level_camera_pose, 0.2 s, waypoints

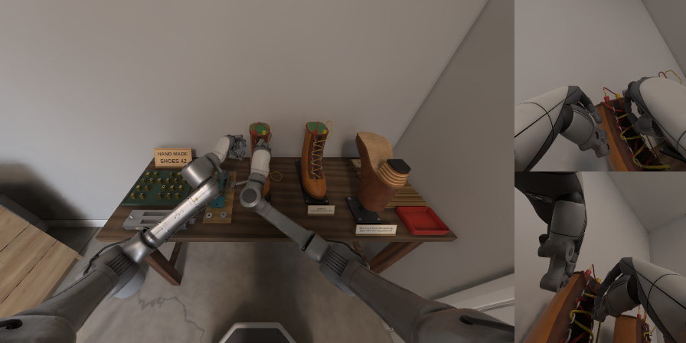R 26 404 595, 22 20 95, 12 -98 18, 0, tips 18 44 123, 20 58 125, 7 49 67, -11 46 61. L -53 410 590, 59 57 57, -11 76 -64, 5, tips 17 -35 122, 18 -67 124, 7 -47 80, -11 -43 71. Base. Head 0 42. Camera 610, 0 67 74, 100 0 0
R506601399522520595512402518000t500500500i500500500m500500500r500500500 L487603398559557557489576436005t500500500i500500500m500500500r500500500 B500500500 E500500

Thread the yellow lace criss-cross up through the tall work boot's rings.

R505601400516520597510402519000t501507497i501493496r500500501 L487603399561554559488579440005t501500500m500501500
